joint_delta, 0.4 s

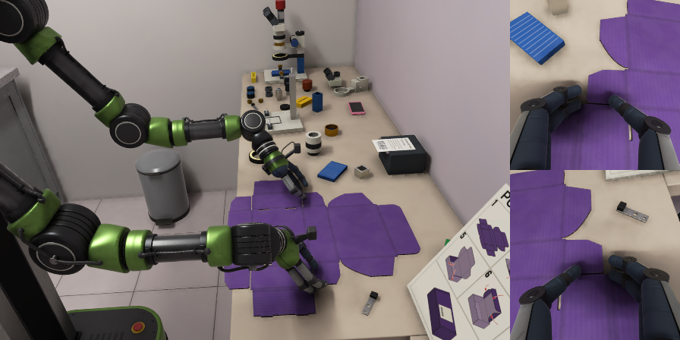R joints 2 24 67 49 -65 63, 744 -160 784, 59 4 -81, 1 -100 -4, 39, tips 0 -29 145, 12 28 147, -12 27 146. L joints 4 26 63 50 -67 60, 752 171 784, 59 -6 -81, -5 -100 4, 39, tips 0 29 145, 12 -27 147, -12 -27 146. Torso joints 582. Base. Camera 647 -809 1482, -2 85 -53, 100 -2 -8

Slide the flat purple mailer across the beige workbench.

R499389654486469540501t500500500i500500500m500500501 L506383668487460540501t500500500i500500500m500499500 B500500500
